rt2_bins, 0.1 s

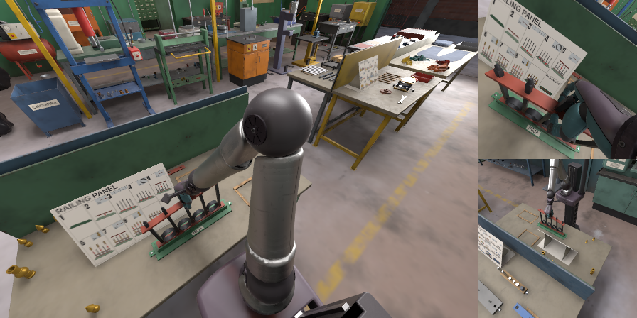R 448 111 222, -9 16 -98, 98 20 -6, 11, tips 19 27 107, 17 66 108, 5 40 64, -10 43 56, -22 42 51. Base. Head -31 45. Camera 12 112 855, 61 -37 -71, -52 -86 0

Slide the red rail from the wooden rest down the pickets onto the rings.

0 128 128 128 128 128 128 255 128 128 128 128 128 128 128 128 128 128 128 128 128 128 128 128 128 128 128 128
